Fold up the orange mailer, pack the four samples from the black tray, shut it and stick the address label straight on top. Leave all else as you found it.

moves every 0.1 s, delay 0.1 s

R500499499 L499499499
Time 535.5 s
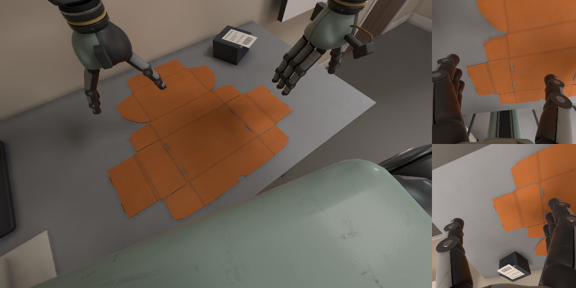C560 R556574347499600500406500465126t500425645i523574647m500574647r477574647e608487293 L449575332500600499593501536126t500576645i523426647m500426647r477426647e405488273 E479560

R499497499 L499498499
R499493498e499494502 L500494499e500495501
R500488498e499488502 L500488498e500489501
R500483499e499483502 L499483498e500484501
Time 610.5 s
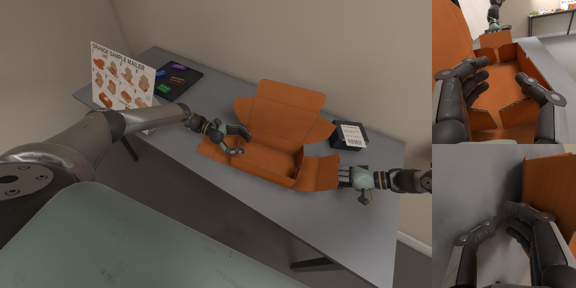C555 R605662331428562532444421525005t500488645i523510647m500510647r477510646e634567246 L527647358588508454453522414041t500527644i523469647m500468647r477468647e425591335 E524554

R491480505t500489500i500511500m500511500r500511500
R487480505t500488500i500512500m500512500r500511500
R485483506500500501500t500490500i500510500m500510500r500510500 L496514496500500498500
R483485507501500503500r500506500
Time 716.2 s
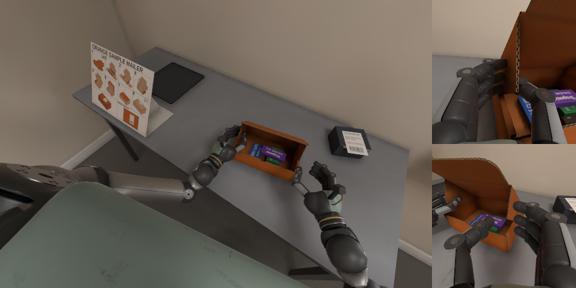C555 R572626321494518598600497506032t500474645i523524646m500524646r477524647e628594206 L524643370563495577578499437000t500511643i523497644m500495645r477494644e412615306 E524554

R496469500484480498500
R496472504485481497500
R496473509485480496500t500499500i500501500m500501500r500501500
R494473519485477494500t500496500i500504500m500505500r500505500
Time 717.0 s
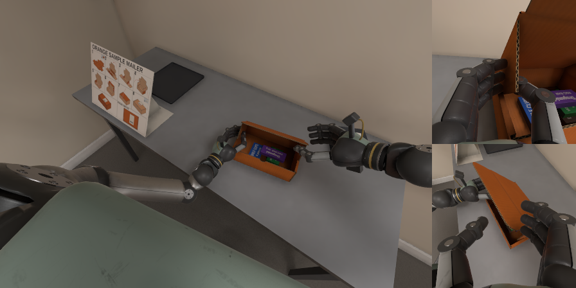C555 R564603334448559562574496567052t500465645i523535646m500534646r477535647e640562221 L524643370563495578578499437000t500511643i523497644m500495645r477494644e412615306 E524554

R477477547488473488500e471467596
R472487542490479491500
R468498539494486494500
R465512534497493496500
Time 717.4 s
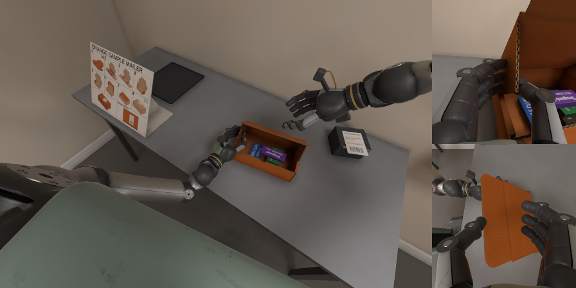C555 R554596352441575531546500589055t500463645i523535646m500535646r477535647e630551259 L525643369563495577577499437000t500511643i523497644m500495645r477494644e413615305 E524554

R464520530
R470522514503500498500
R479520495507500497500
R487519485511501495500
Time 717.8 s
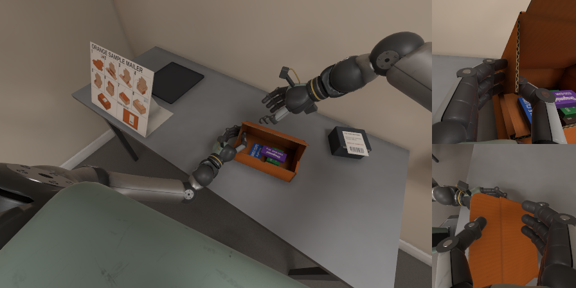C555 R539605360443577530542495591055t500463645i523535646m500535646r477535647e619553274 L525643369563495577577499437000t500511643i523497644m500495645r477494644e413615305 E524554

R492517484513501494500e514513482
R495517487515500494500e512512484
R497519491516500493500e510514485
R499519496517501492500
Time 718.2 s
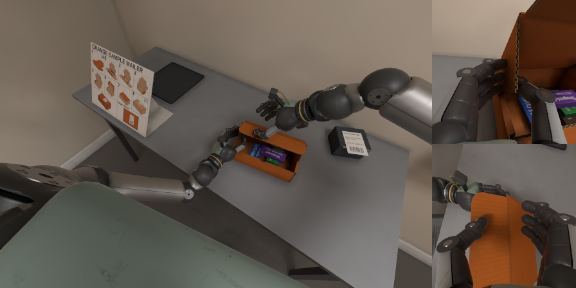C555 R536611356450574544541475588053t500465644i523535646m500535646r477535647e622557270 L525643370563495577577499437000t500511643i523497644m500495645r477494644e413615305 E524554

R500519499517500492500t500497501
R501517501517500492500
R502515503517501492500
R503513505517501492500
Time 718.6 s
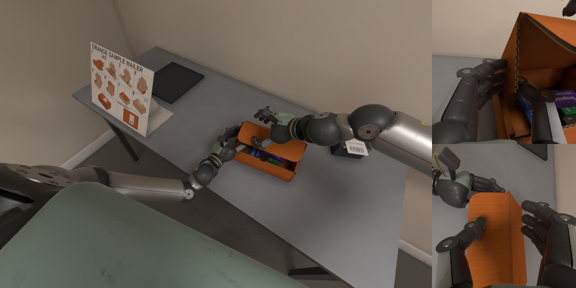C555 R536617356458566562537450579055t500462645i523535646m500535646r477535647e625564264 L525643370563495577578499437000t500511643i523497644m500495645r477494644e413615306 E524554

R503510505516501492500
R503507504512501495500
R502504503507500497500t500501500
R502502502e501500498
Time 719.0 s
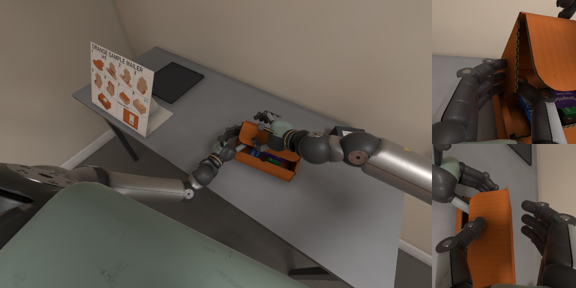C555 R537620357463557574532433567057t500461645i523535646m500535646r477535647e626571260 L525643370563495577578499437000t500511643i523497644m500495645r477494644e413615306 E524554

Rt500502500
R501501501501501500500
hold
Rt500502500
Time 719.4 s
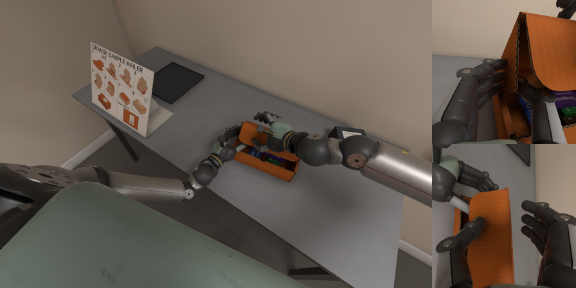C555 R537621357464556574531432566056t500462645i523535646m500535646r477535647e626571259 L525643370563495578578499437000t500511643i523497644m500495645r477494644e413615305 E524554

Lt500477487i500512495m500512494r500508496
R501499500496500502500t500503499 L500509496t500490495i500505498m500505498r500503498
R500497499491500504500 L500505496t500501500i500500501m500499500r500499500
R499496498488501505500 L500502496i500499500
R499495497488501506500t500502500 L500498496r500499500
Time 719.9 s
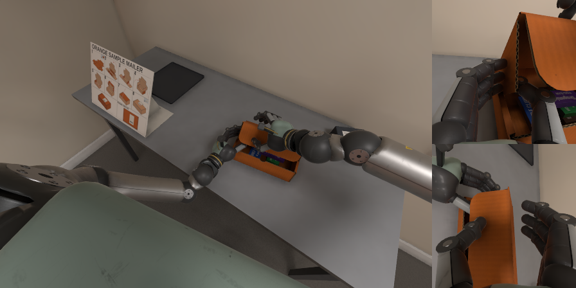C555 R537620357461561569534439572054t500463645i523535646m500535646r477535647e626568261 L524643369563497577577499437001t500513644i523496645m500494646r477493644e412615305 E524554

R499495495487500506500 L500495497t500500499m500500499r500499500
R499495494487500505500 L500492496t500502500i500499500m500498500r500498500
R499497496492500503500t500499501 L492493488t500507500i500492500m500492500r500493500
R500498498497500502500t500498501 L482497477t500510501i500485501m500486501r500490501
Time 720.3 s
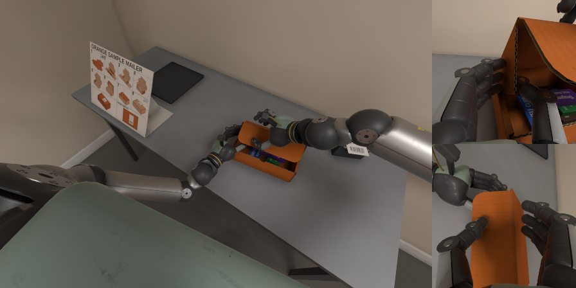C555 R536618354457568559538455581052t500465644i523535646m500535646r477535647e625565263 L524641368564498577577499436003t500513643i523494645m500493645r477492645e410614305 E524554

R500500498 L476499474501503500500i500487501m500489501r500491502
Rt500497500 L475499478501506500500t500503501i500494502m500496501r500496502e473482499
L480498490501514500500t500501501m500499501r500498501
L486497500500524500500r500499500
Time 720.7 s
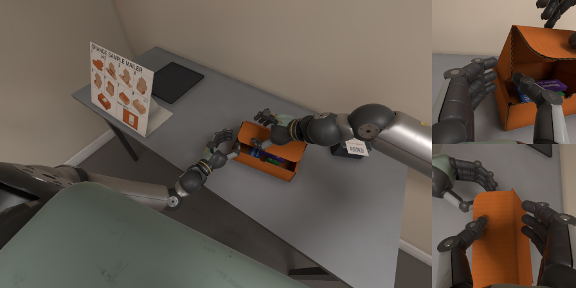C555 R536618354455569557539458582053t500464645i523535646m500535646r477535647e625565264 L515640359567498574574500433023t500522645i523481646m500481646r477482646e400609303 E524554

Rt500498500 L489497506500529501500t500499500
L489497508500530501500t500498500i500499500
L491496508500531501500i500499500
L494497508500531501500
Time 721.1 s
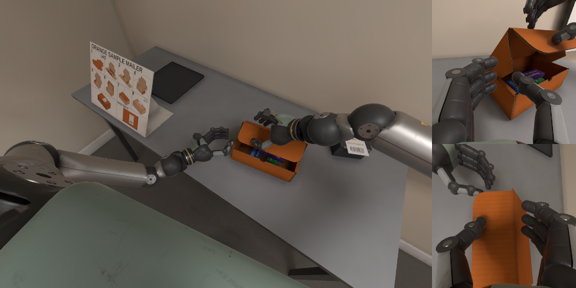C555 R536618354455569557539458582055t500463645i523535646m500535646r477535647e625565263 L510639360592499539539500408022t500521645i523481647m500481647r477481646e389589311 E524554

L498497510500531501500
L504498510500530500500
L512498509500531499500
L519499508500530499500
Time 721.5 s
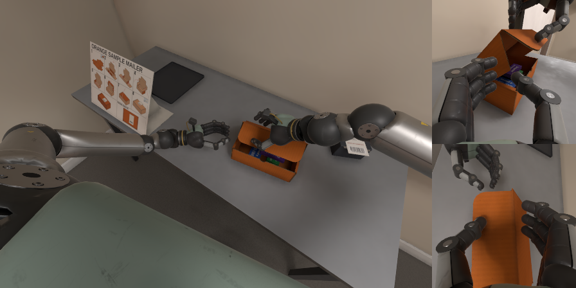C555 R536618354455569557539458582055t500463645i523535646m500535646r477535647e625565263 L509638363600499500500500400021t500520645i523481647m500481647r477481646e393586318 E524554

L519501506500524499500
L515505503500517499500
L509510500500509500500
L504512499
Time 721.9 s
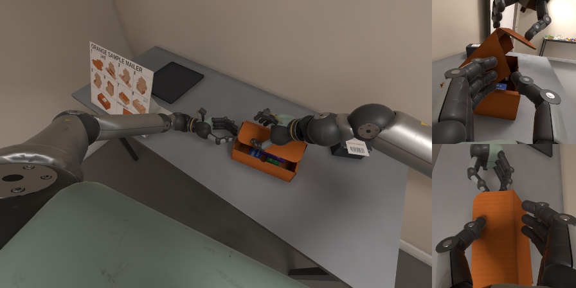C555 R536618354455569557539458582055t500462645i523535646m500535646r477535647e625565263 L515640364594496465465500406021t500520645i523481647m500481647r477481646e411589330 E524554

L501509498
L501503498
hold
hold
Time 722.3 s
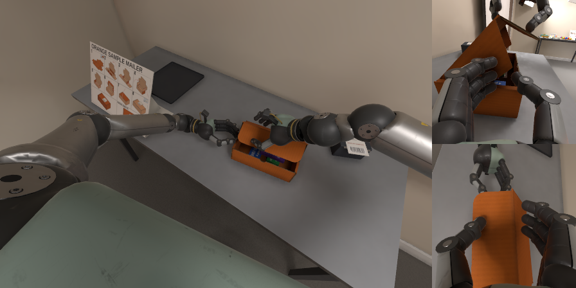C555 R536618354455569557539458582055t500462645i523535646m500535646r477535647e625565263 L516643365593496463463500407021t500520645i523481647m500481647r477481646e416591331 E524554

Rt500500501
Lr500500501
R500507498500501499500e499501501 L502501498
R499515496501502499500e499506499 L503501497r500499501
R499520497505502498500 L503505497
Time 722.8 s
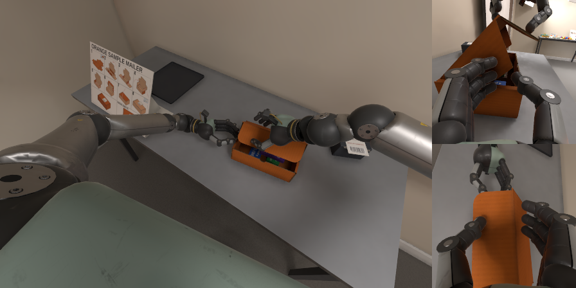C555 R536620354456570557539458582055t500463646i523535646m500535646r477535647e625566263 L517644365593496463463500407021t500520645i523481647m500481647r477482647e416591331 E524554

R501521499510501496500 L503509497
R502520502514500493500 L503510497
R503518504517500492500t500500499
R503517504515500493500 L502510497r500497501
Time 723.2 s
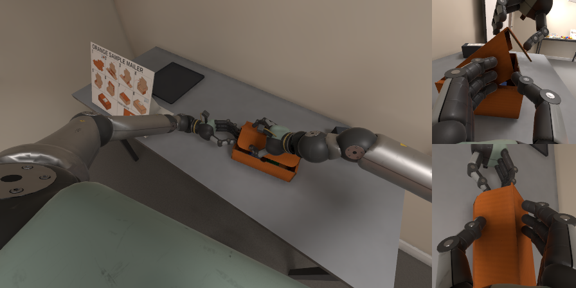C555 R536628354461565565537446576055t500462646i523535646m500535646r477535647e625572261 L517644365593495463463502407021t500520645i523481647m500481647r477482646e418592332 E524554

R503515503510501495500
R503514502504501498500e499508497
R503513501499501501500
R504512502492500504500 Lr500496502
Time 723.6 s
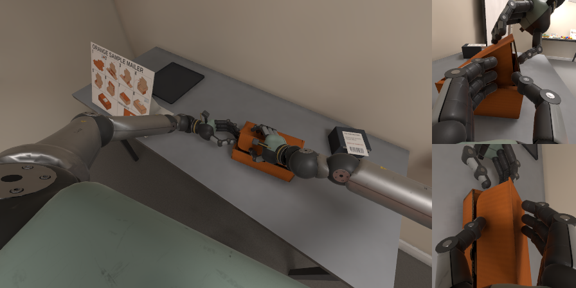C555 R536634355465558574533434567055t500462645i523535646m500535646r477535647e625579258 L517644366593495463463503407021t500520645i523481647m500481647r477482646e418592332 E524554

R504512503487500507500t500501500
R503509503485500508500
R503506502485500507500i500499500m500499500 Lr500495502
R502504501488500505500t500506500i500497500m500498500r500494500
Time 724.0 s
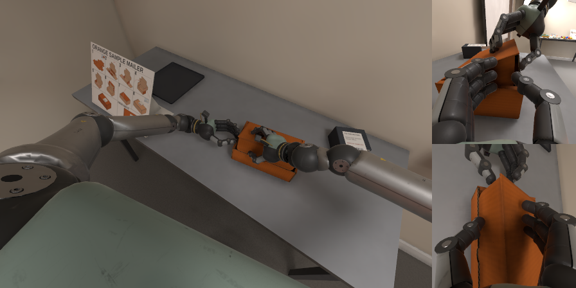C555 R537639356460565564538448576057t500461645i523535646m500535646r477540647e624578260 L517644366593495463463503407021t500520645i523481647m500481647r477482646e418592332 E524554

R502502500493500503500
Rm500498500r500495500 Lr500494502
hold
Rt500504499
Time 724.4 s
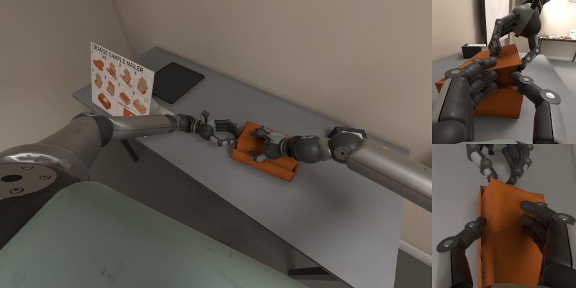C555 R537640356457570557540458582052t500464645i523532646m500533646r477540647e623576262 L517644366593495463463503407021t500520645i523481647m500481647r477482646e418592332 E524554

Lr500493503
Rt500503499
R499501497501501500500t500502500i500501500m500501500r500496500
R497501492503501499500t500498500i500504500m500503500r500497500e502502496 L503510497
R495501487503500498500t500496500i500506500m500505500r500498499e502500497 Lr500492502
R494501486500500498500t500495500i500506500m500505500
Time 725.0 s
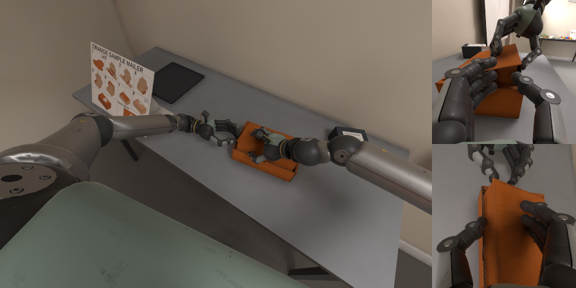C555 R536640354458569559540456580052t500464645i523533646m500534646r477541647e623577261 L517644365593495463463502407021t500520645i523481647m500481647r477483646e418592332 E524554

R493502487496501499500 L502504498
R493503488493502500500r500493500 L500496500498501503500r500491503
R494506491490502500500r500491500 L498487502
R495508493487502499500r500490500 L495479504
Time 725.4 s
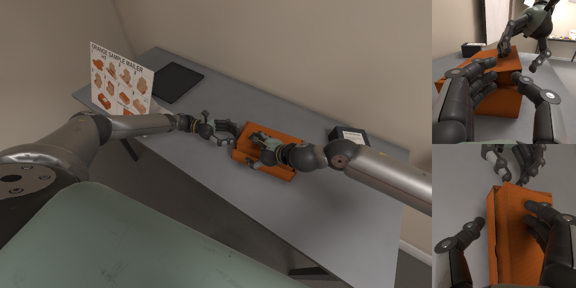C555 R533641349460572557541458581061t500460645i523539646m500538646r477545646e622576262 L517643365593496462462501407021t500520645i523481647m500481647r477480647e416591332 E524554

R495509494487503498500r500490500 L487474506500501500500r500503499
R496509495488503497500t500501500i500499500m500499500r500495500 L481472508r500506498
R498492497492502498500t500505500i500495500m500496500 L486480505r500506498
R501471498497500499500t500508500i500492500m500492500r500495500 L495492501501500501500t500499500i500502500m500502500r500505499
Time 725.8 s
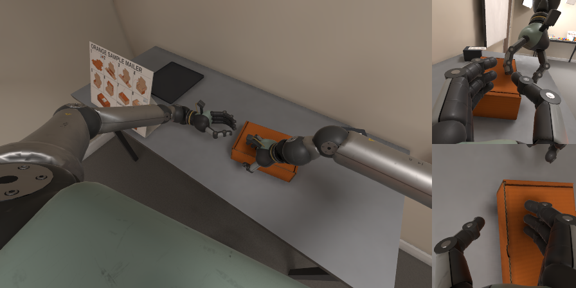C555 R532645346465582545543472586061t500460645i523539646m500539646r477539647e617574269 L512633368592496461461500408021t500520645i523481647m500481647r477477648e410585332 E524554

R518471497503500497500t500511500i500490500m500490500r500493500e513481494 L510498501506503507500t500495500i500506500m500506500r500506499
R538487493508500495500t500512500i500489500m500488500r500490500e524488476 L521499504512506515500r500506500
R549498492511499494500t500512500i500488500m500489500r500489500e529496463 L527497506516507520500t500495500i500506500m500506500r500506500e525452529
R553501490511499493500t500511500i500489500m500490500r500488500 L528498506518507522500t500498499i500502499m500502499r500501499e529448527
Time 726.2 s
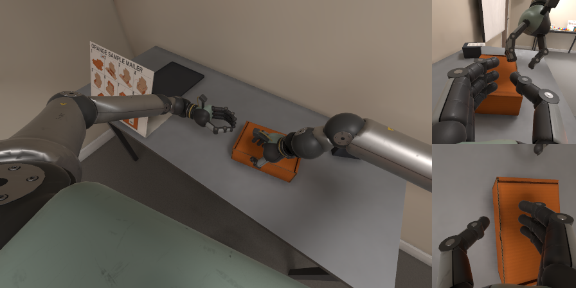C555 R539636345469582547542467585041t500470645i523529646m500529646r477532647e622568266 L515632369590509458457504410014t500517645i523485647m500485647r477484647e413576336 E524554

R550500490511499494500t500505500i500495500m500496500r500489500 L526499506518507521500t500490496i500506498m500506498r500505498e534453523
R549499491511499494500t500504500i500496500m500496500r500495500 L525498506518507521500t500498500i500502500m500501500r500502500
R550500491511500493500t500501500i500499500m500500501r500499500 L526497506518508522500t500495498i500503499m500503499r500503499
R549500491511500493500t500508498i500496499m500496499r500498499 L527499505517508521500t500490496i500506498m500506498r500506498
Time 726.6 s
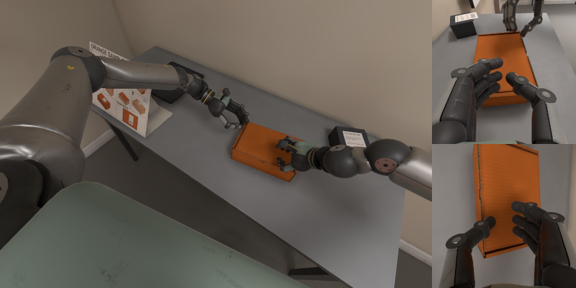C555 R561636341476576560537450579024t500478645i523520646m500520646r477520647e633567246 L525632373576547456445512417003t500511643i523490646m500490646r477489646e425555346 E524554

R550500491511499493500t500501500i500499500m500498500r500498500e513495455 L528499505517507521500t500501501i500499500m500499500r500500501
R550500491512499493500t500505498i500497499m500497499r500497499 L527499505518507521500t500499500i500501500m500501500r500501500
R550500492512500493500t500498501i500501501m500500501r500499501 L527498504518507521500t500505503i500496501m500497501r500498501e561477497
R550501491511500493500 L528499503518507521500e566485492
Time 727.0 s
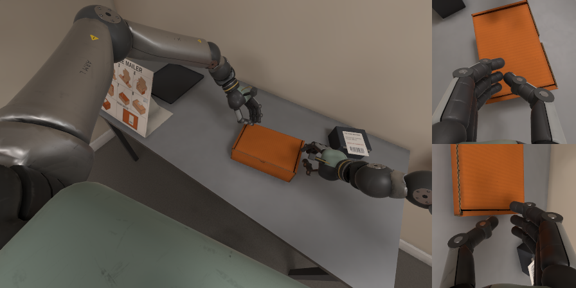C555 R583636338483568572530434569018t500482644i523517646m500518646r477518646e639566226 L536633376552578465432513427000t500509643i523491646m500491646r477491646e447539349 E524554

R549500492511499494500 L528500503517507521500i500498501e572491486
R549500492512499494500 L527501503517507521500r500499501e576498479
R549500491512500493500 L528501502517507521500e579507471
R549500491511500493500r500500499 L527502501517507521500e583518461
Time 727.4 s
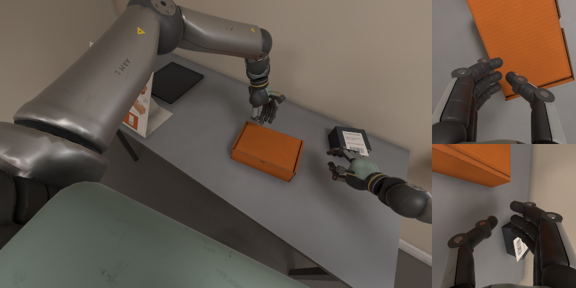C555 R606636335488556582522421557020t500481645i523518647m500518647r477518647e640564210 L547633379521597484422507438005t500512645i523489646m500489646r477490646e475534344 E524554

R548500492511499493500 L518501499511505514500e560519467
R548500493511499493500 L507500497504502505500
R545500493511500493500
R540499494510500494500 L496501499
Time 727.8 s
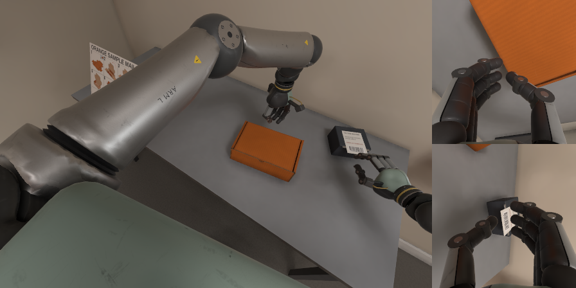C555 R627637332493543590513411544020t500481645i523518647m500518647r477518646e638563203 L554633381500600500416500445005t500512645i523489647m500489646r477489647e497538333 E524554

R529500495507500496500
R516499497504500498500
R505499499
hold
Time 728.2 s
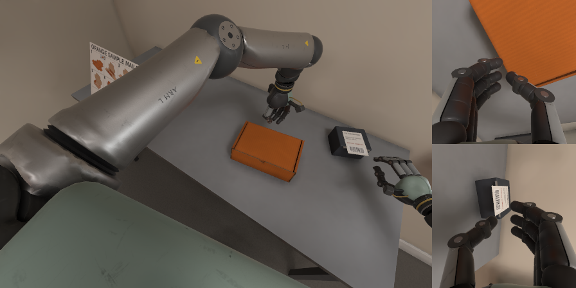C555 R641636330495533594507406533020t500481645i523518647m500518647r477518646e638565202 L555634380500600500416500445005t500512645i523489647m500489646r477489647e498538333 E524554

hold
hold
hold
hold
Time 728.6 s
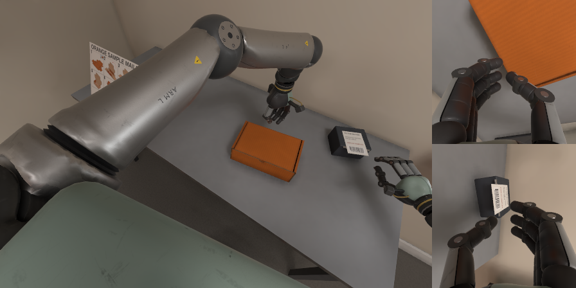C555 R641636330495533594507406533020t500481645i523518647m500518647r477518646e638565202 L555634380500600500417500445005t500512645i523489647m500489646r477489647e498538333 E524554

R499499500 L497500499
hold
hold
R498498500 L497499499
hold
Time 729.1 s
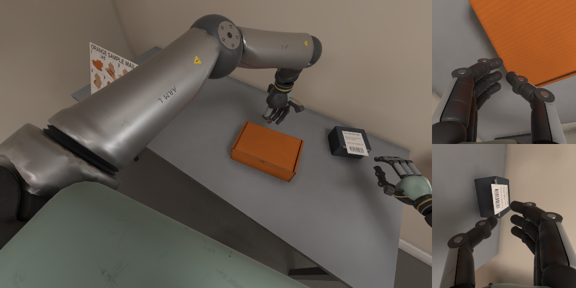C555 R641636330495533594507406533020t500481645i523518647m500518647r477518646e638565202 L555634381500600500417500445005t500512645i523489647m500489646r477489647e498539333 E524554

R498503503502500499500t500501500i500498499m500499499r500499500
R497516510508500498500t500503499i500497499m500497499
R495526517514500497500t500501500i500499500m500499500r500500501
R494529520516500497500t500502500r500500501
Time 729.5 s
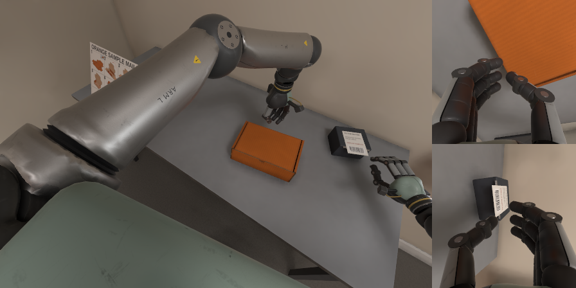C555 R641641334495526597505404526017t500482645i523517646m500516646r477517646e638569205 L554634381500600500417500445005t500512645i523489647m500489646r477489647e498538333 E524554

R495523519514501497500t500500501r500499500e484542535
R496513516509501498500
R496504515t500499500
R497501515502500500500i500499500
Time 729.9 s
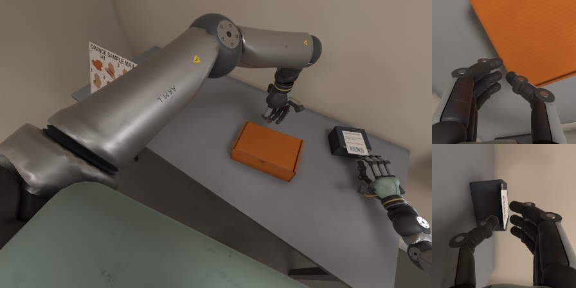C555 R639649341496509599502400509017t500482645i523517647m500517647r477517647e632585218 L554634380500600500417500445005t500512645i523489647m500489646r477489647e497538333 E524554

R498500516
R499501516501501499500
R499500514501501499500
hold
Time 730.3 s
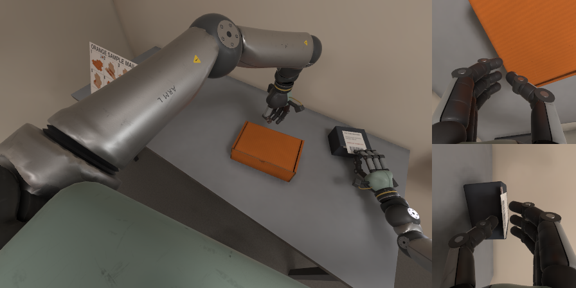C555 R639650349496507600501400507018t500481645i523516647m500517647r477517647e629590225 L554634381500600500417500445005t500512645i523489647m500489646r477489647e497538333 E524554

hold
Rt500501500i500499500m500499500r500499500
Rt500505500i500495500m500495500r500496500
Ri500495500r500495500
